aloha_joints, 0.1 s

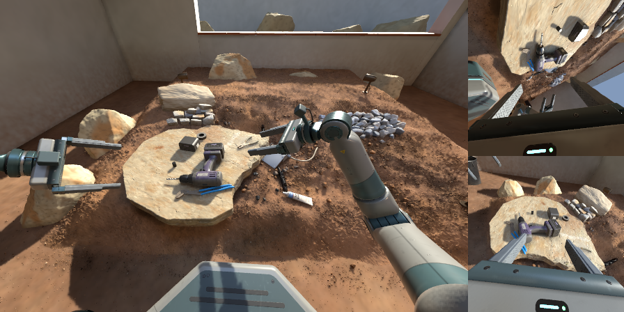R joints 46 30 -26 120 -111 79 -9, 624 -62 452, 41 73 -54, 90 -43 10, 104. L joints -7 58 36 119 109 -79 116, 475 410 452, 49 -71 -50, 86 29 42, 128. Torso joints 86. Camera 136 5 818, 74 4 -67, 5 -100 0
[-0.118, 1.011, 0.627, 2.083, 1.906, -1.385, 2.017, 1.00, 0.803, 0.521, -0.462, 2.093, -1.944, 1.386, -0.155, 0.81, 0.086]

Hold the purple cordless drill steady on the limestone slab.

[0.024, 1.098, 0.391, 2.083, 1.835, -1.321, 1.915, 1.00, 0.861, 0.445, -0.579, 1.976, -1.904, 1.445, -0.279, 0.81, 0.086]
